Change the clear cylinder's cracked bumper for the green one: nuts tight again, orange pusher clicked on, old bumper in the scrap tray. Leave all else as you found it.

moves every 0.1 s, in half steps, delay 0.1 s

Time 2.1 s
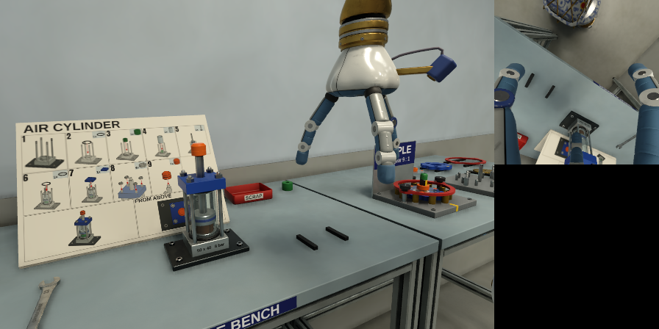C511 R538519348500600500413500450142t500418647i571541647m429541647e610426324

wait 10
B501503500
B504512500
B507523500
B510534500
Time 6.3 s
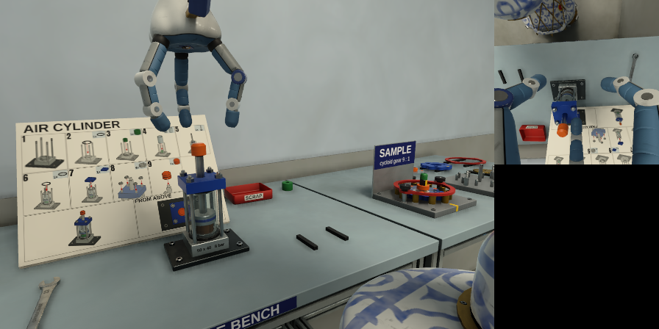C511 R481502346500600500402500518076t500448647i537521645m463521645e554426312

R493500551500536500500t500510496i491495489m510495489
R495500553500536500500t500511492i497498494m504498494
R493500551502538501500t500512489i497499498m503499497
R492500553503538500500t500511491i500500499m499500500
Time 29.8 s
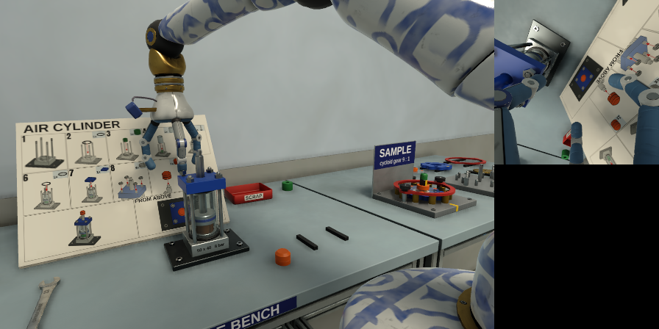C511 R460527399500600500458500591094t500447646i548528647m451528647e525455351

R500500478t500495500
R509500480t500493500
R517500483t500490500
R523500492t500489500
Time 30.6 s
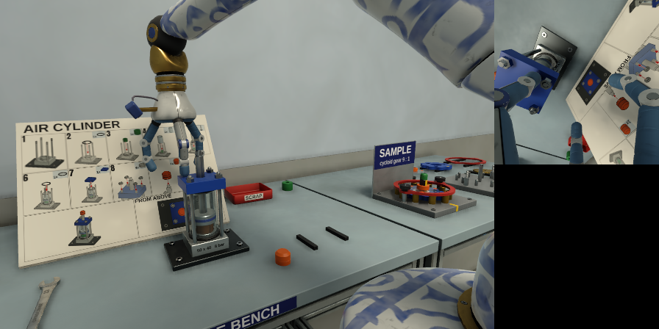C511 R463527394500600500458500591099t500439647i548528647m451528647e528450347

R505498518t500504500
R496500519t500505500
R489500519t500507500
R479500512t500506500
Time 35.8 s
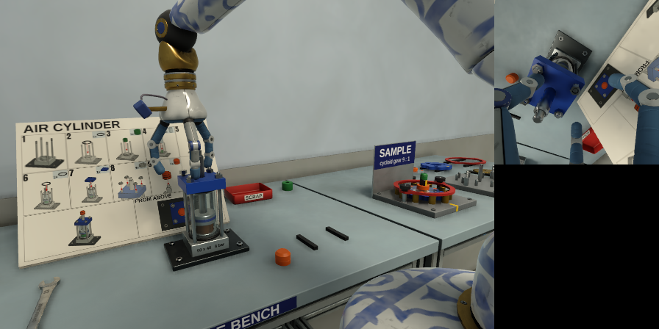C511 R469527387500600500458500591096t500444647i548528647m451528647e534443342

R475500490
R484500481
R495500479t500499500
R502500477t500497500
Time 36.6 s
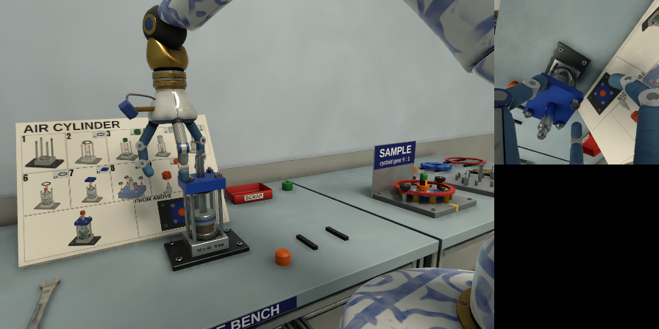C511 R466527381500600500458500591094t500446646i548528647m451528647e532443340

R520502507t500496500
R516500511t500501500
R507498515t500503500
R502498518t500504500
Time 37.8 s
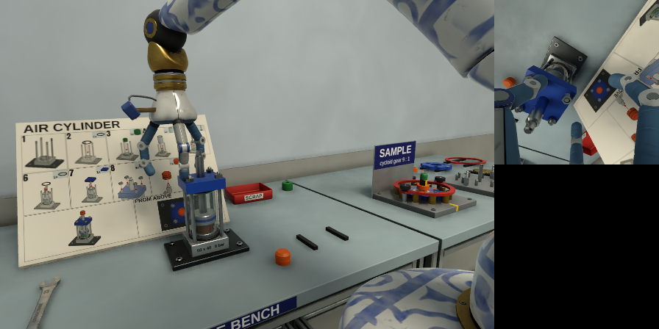C511 R465527385500600500458500591092t500449647i548528647m451528647e531445343

R508500481t500494500
R514500483t500490500
R521502491t500488499
R526502498t500488499
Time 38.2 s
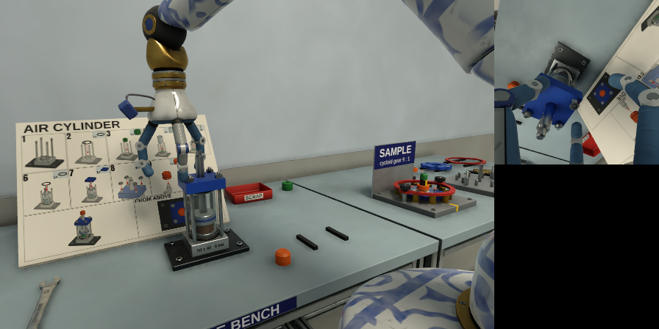C511 R465527381500600500458500591092t500450647i548528647m451528647e533443340

R526502508t500490499
R517500514
R506498516t500502501
R502500518t500505501
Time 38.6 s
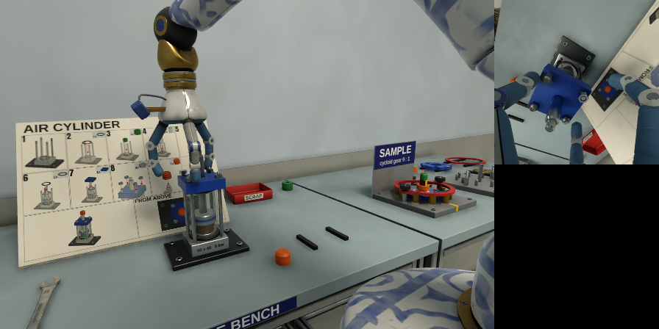C511 R470527383500600500458500591100t500438646i548528647m451528647e535441340

R496500519t500505501
R489500519t500506501
R481500513t500506500
R476502503t500506500
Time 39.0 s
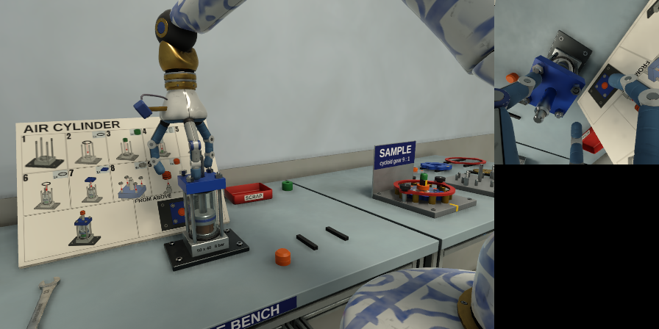C511 R469527387500600500458500591097t500441647i548528647m451528647e534443342

R476502488t500504500
R480500479t500501500
R493498478t500498500
R502500480
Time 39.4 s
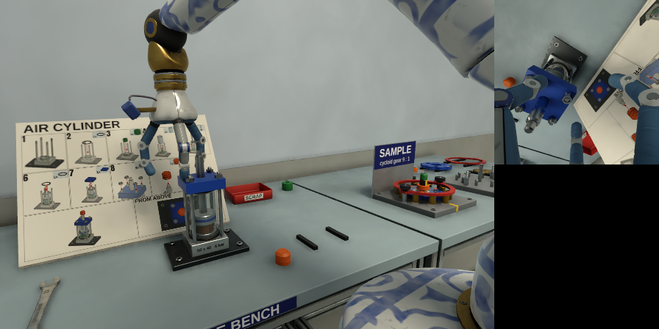C511 R465527385500600500458500591092t500449647i548528647m451528647e531445342

R509500480t500493500
R515500481t500489500
R524502487t500487500
R529502493t500488500
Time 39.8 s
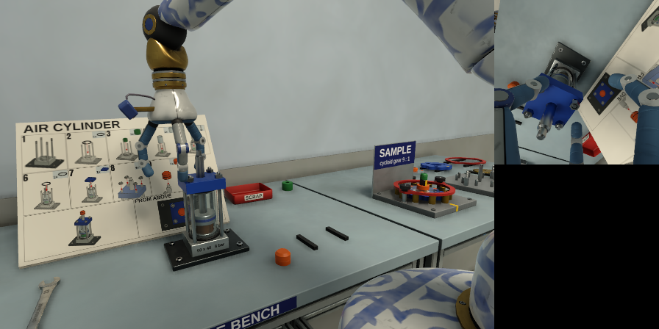C511 R466527381500600500459500591093t500448646i548528647m451528647e533443340

R521502498t500493500
Rt500501500
R500498500t500504500
Rt500505500
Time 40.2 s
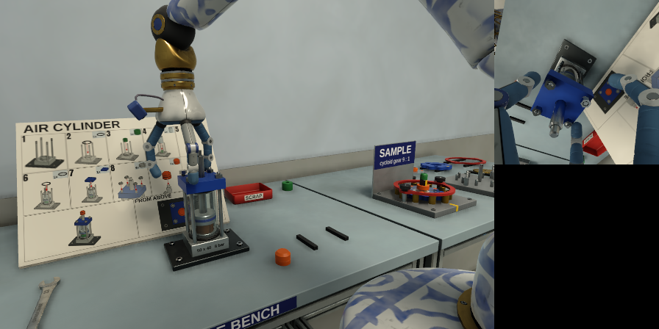C511 R469528381500600500458500591098t500440646i548528647m451528647e535441339

hold
R503500510
R505500518
R504500522
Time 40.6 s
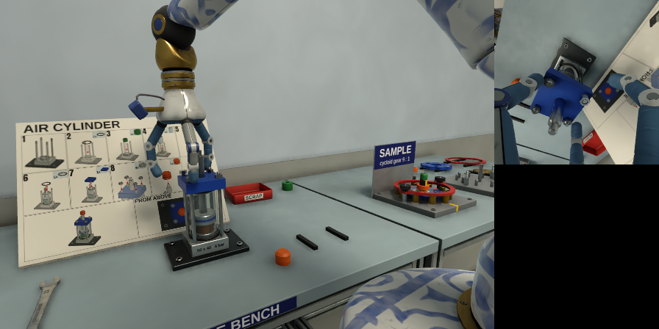C511 R470527382500600500458500591097t500442646i548528647m451528647e535441340

R500500522
R495500521t500504501
R489500519t500505501
R481500513
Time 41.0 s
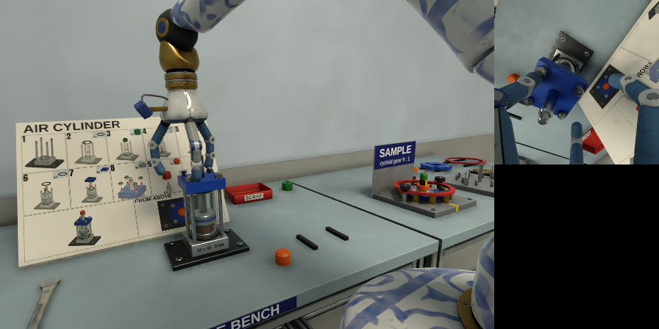C511 R470527386500600500458500591098t500440647i548528647m451528647e534443341

R473502503t500505500
R476500488t500503500
R480500479
R493500478t500498500
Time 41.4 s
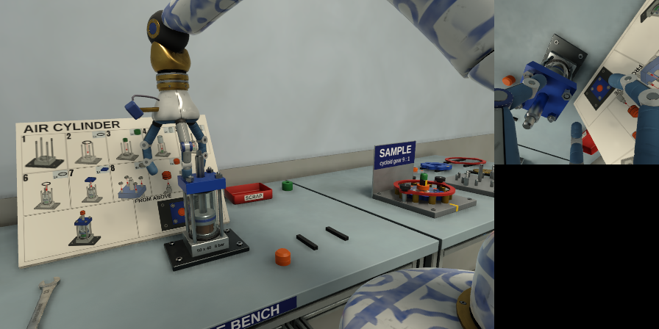C511 R465527386500600500458500591093t500448647i548528647m451528647e531445343

R500500478
R509500480t500494500
R516500484t500491500
R522500493t500490499
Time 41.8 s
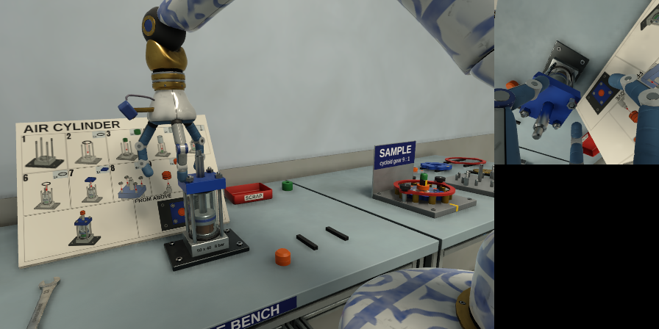C511 R465527382500600500458500591092t500450647i548528647m451528647e532443341

R524500500t500490499
R523498509t500494499
R517498514
R509500516t500501500
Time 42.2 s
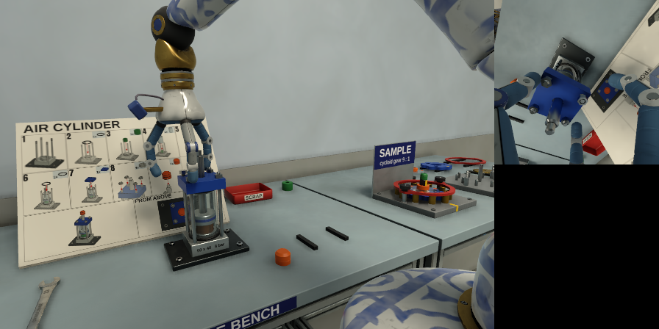C511 R469527382500600500458500591099t500439646i548528647m451528647e534441339

R502500518t500504501
R496500519t500505501
R489500519t500506501
R481500513t500508501
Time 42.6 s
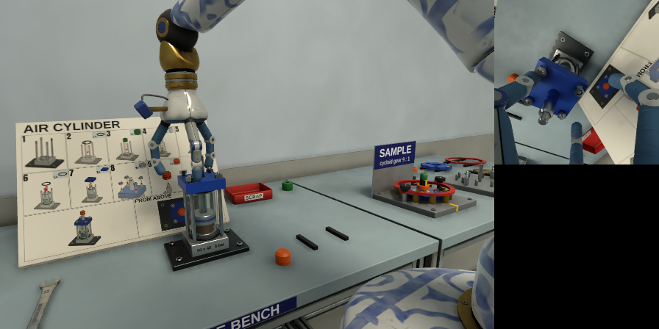C511 R470527386500600500458500591098t500440646i548528647m451528647e534442341

R474500502t500506500
R476500488
R482500480t500501500
R493500478t500498500
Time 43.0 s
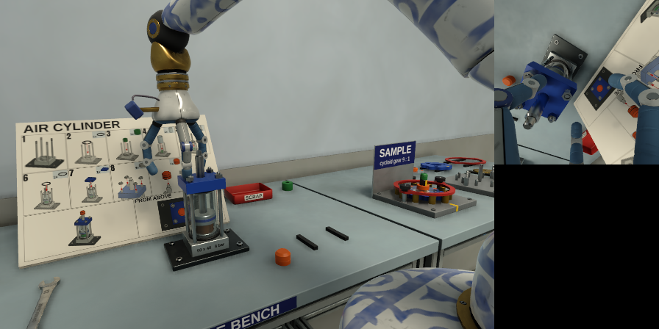C511 R465527386500600500458500591093t500448647i548528647m451528647e531445343

R500500478t500496500
R507500480t500492500
R514500483t500489500
R523500492t500489500
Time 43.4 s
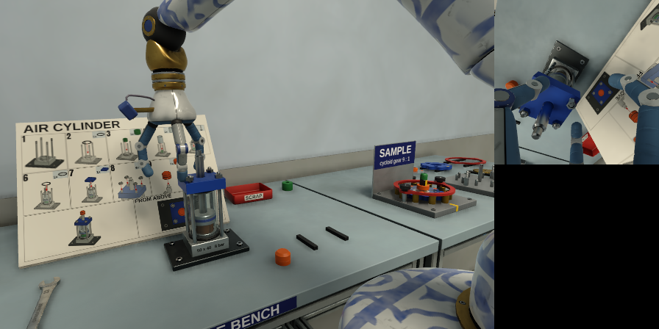C511 R465527382500600500458500591092t500450647i548528647m451528647e532443341

R526498501t500490500
R523498509t500495500
R514500512
R507500515t500503500
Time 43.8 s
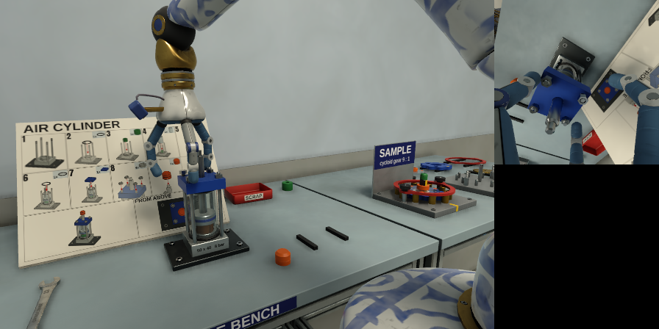C511 R470527383500600500458500591099t500439647i548528647m451528647e535441339

R502498518t500505500
R495500521
R489500519t500506500
R481500513t500508500
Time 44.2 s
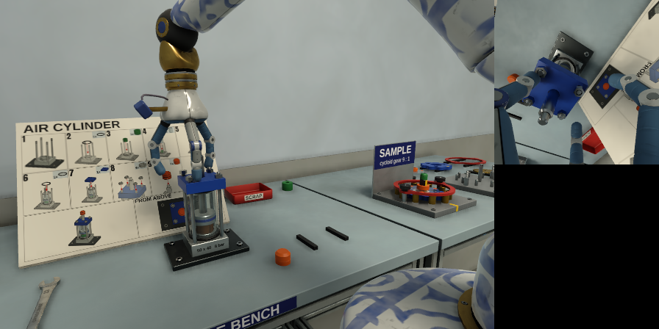C511 R470527386500600500458500591099t500439646i548528647m451528647e534443341

R474500502t500507500
R475500490t500504500
R484500481t500500501
R495500479t500498500
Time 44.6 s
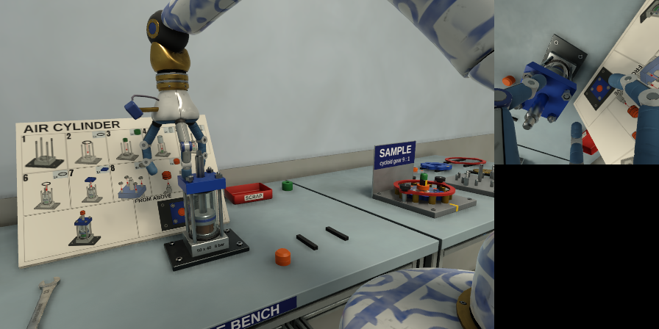C511 R465527386500600500458500591094t500447646i548528647m451528647e531445342

R500500478t500496500
R508500479t500492500
R515500481t500489500
R525500488t500489500
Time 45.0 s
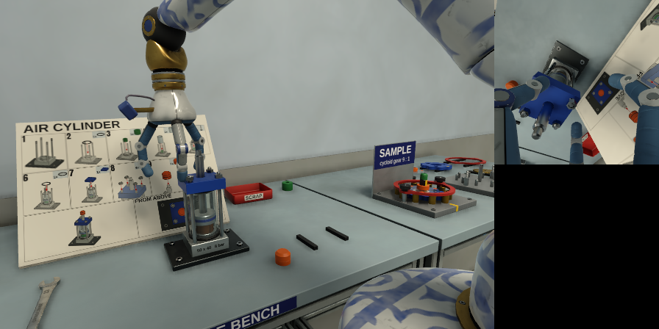C511 R465528382500600500458500591092t500450647i548528647m451528647e532443340

R529498493t500490500
R519498497
Rt500501500
R500500500t500504500
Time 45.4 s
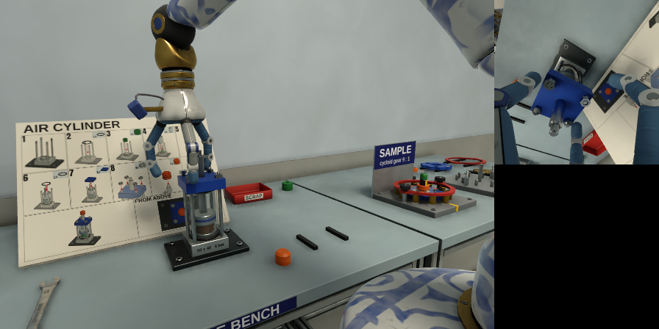C511 R469527381500600500458500591099t500439647i548528647m451528647e535441338

hold
Rt500503500
hold
R502500504
R507500515e506504512
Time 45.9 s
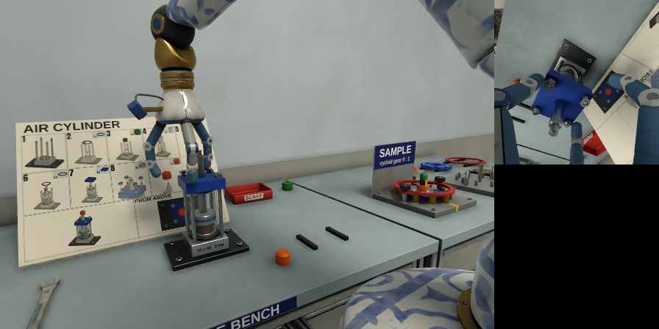C511 R469527381500600500458500591096t500444647i548528647m451528647e535441338

R507500522
R504500522
R498498520
R492500521t500504500
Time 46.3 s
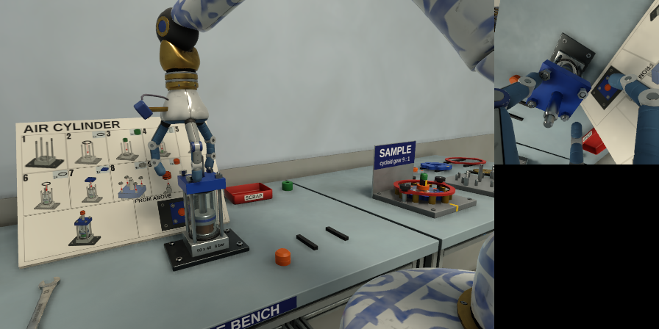C511 R470527385500600500458500591098t500441647i548528647m451528647e535442341

R484500516
R478500507t500503500
R476500496
R479500485
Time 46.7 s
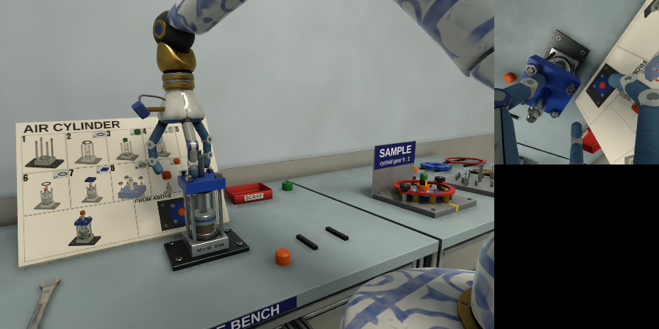C511 R468527388500600500458500591095t500446647i548528647m451528647e533444343

R488500479
R499500477t500497500
R506500477t500495500
R512498479t500491500
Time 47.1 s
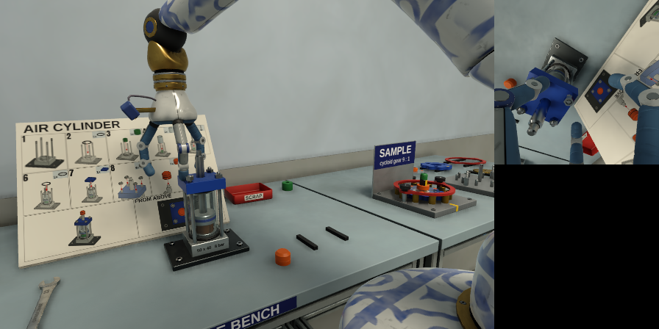C511 R465527384500600500458500591090t500453646i548528647m451528647e532444342

R519500487t500488500
R525500496t500486500
R528500505t500486500
R525498513t500493500
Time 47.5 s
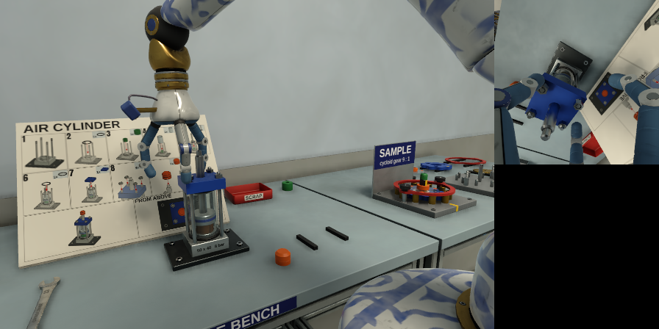C511 R468527381500600500459500591098t500441646i548528647m451528647e533442340

R514500515
R503500517t500503500
R499500519t500506500
R493500520t500506500
